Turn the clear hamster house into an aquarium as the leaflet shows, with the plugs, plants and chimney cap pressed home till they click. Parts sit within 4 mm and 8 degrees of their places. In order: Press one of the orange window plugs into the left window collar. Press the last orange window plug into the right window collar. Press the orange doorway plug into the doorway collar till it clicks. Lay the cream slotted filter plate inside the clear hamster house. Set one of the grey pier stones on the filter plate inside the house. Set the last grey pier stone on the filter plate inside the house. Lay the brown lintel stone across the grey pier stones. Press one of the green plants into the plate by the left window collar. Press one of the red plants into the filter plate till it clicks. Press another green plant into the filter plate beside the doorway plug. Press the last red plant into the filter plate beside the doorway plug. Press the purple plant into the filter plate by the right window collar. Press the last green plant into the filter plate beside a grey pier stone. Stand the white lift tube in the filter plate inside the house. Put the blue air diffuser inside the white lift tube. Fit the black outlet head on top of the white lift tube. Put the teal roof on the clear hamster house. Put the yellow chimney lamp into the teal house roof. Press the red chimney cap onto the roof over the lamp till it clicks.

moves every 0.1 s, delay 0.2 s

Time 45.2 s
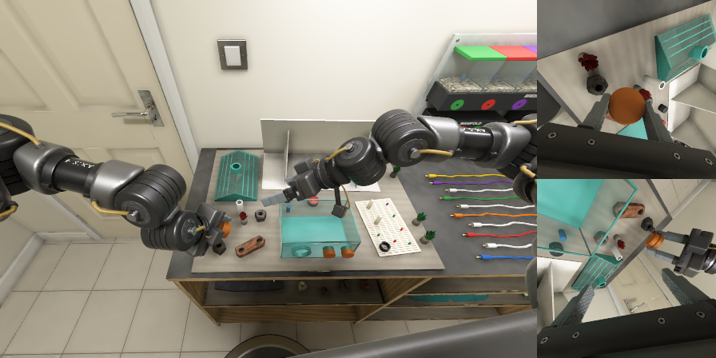C548 R503608341434573517454479414110e610555325 L468632323528586544529449581051e392553311 E491549

R509501513517460474500 L520498478479468465500e465537474
R511498507517459476500 L521499481481468464500e465550465
R514500500516457478500 L522503484482469464500e466562457
R516499495515455479500 L523505485481469462500e470573446
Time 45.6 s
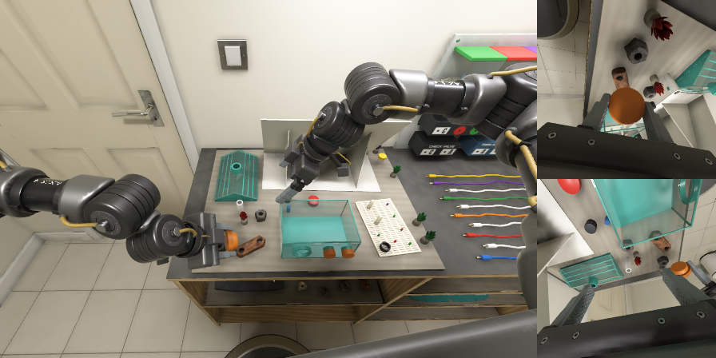C548 R506608347458590506504509401110e595540332 L476630314550578537470476592051e379566301 E491549

R517498488514453481500e478471503 L523507488480471463500
R519498482512451483500e481466499 L525509488477474462500
R521498478508450485500e485468497 L529509488476476462500
R522498475505449486500e485467495 L534509488476476462500
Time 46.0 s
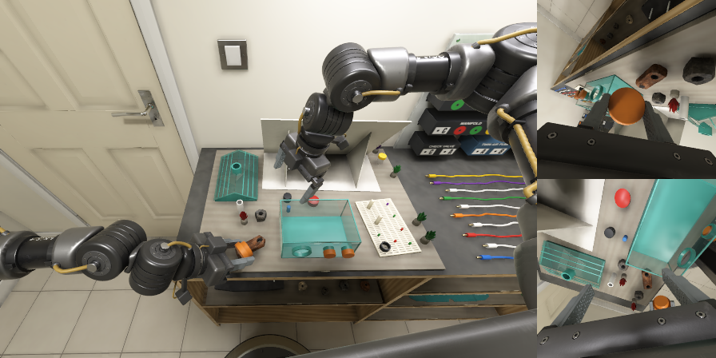C548 R514607342482598505573517434110e586527334 L487633308572556541435534568051e371592281 E491549

R521498482502450487500e485473496 L541509488478474463500
R519498495500454488500e486480497 L548510488479471465500
R513500517499466491500e488491500 L554511488480469466500
R507504541499482496500e488500502 L558510489481469466500
